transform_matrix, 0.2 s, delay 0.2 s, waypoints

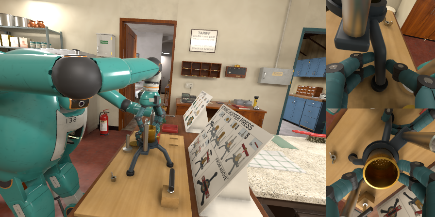R 464 -20 179, 0 1 -100, 66 75 1, 50, tips 0 -34 146, 12 33 147, -12 33 147. L 425 55 58, -22 -87 -45, -96 11 25, 13, tips 0 15 144, 12 -16 146, -12 -15 146. Base. Camera 563 -615 395, -8 97 -22, 99 9 7
right matrix: -0.748 0.663 0.001 0.464 0.663 0.748 0.014 -0.020 0.009 0.011 -1.000 0.179; gripper: 0.050; thumb: 0.000 -0.034 0.146; index: 0.012 0.033 0.147; middle: -0.012 0.033 0.147
left matrix: 0.167 -0.961 -0.221 0.425 -0.488 0.115 -0.865 0.055 0.857 0.252 -0.450 0.058; gripper: 0.013; thumb: 0.000 0.015 0.144; index: 0.012 -0.016 0.146; middle: -0.012 -0.015 0.146
base: 0.000 0.000 0.000

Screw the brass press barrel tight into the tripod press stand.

right matrix: -0.303 0.953 0.005 0.465 0.953 0.303 0.013 -0.020 0.011 0.009 -1.000 0.179; gripper: 0.033; thumb: 0.000 -0.023 0.144; index: 0.012 0.026 0.145; middle: -0.012 0.025 0.145
left matrix: 0.165 -0.960 -0.226 0.425 -0.496 0.117 -0.860 0.055 0.852 0.254 -0.457 0.059; gripper: 0.000; thumb: 0.000 0.006 0.141; index: 0.012 -0.006 0.143; middle: -0.012 -0.008 0.144
